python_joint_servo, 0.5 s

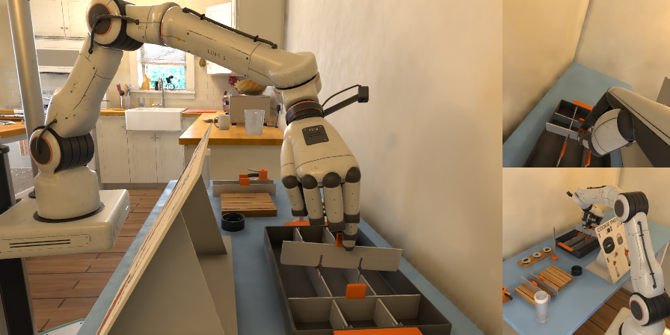R joints 33 30 81 -58 61 82, 617 -480 112, 22 -7 -97, -26 -97 1, 0, tips 21 55 176, 23 76 178, 9 64 90, -15 60 80, -31 59 72. Torso joints 432. Camera 372 -891 332, 21 95 -24, 98 -21 2
arm.servo_j([0.569, 0.521, 1.412, -1.010, 1.064, 1.423])
arm.gripper.move(0.000)
arm.move_thumb(0.021, 0.055, 0.176)
arm.move_index(0.023, 0.076, 0.178)
arm.move_middle(0.009, 0.064, 0.090)
arm.move_ring(-0.015, 0.060, 0.080)
arm.move_little(-0.031, 0.059, 0.072)
torso.move(0.432)

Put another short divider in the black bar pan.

arm.servo_j([0.568, 0.537, 1.419, -1.016, 1.042, 1.452])
arm.move_thumb(0.023, 0.071, 0.170)
arm.move_index(0.026, 0.057, 0.171)
arm.move_middle(0.009, 0.063, 0.090)
arm.move_ring(-0.015, 0.061, 0.079)
arm.move_little(-0.030, 0.059, 0.072)
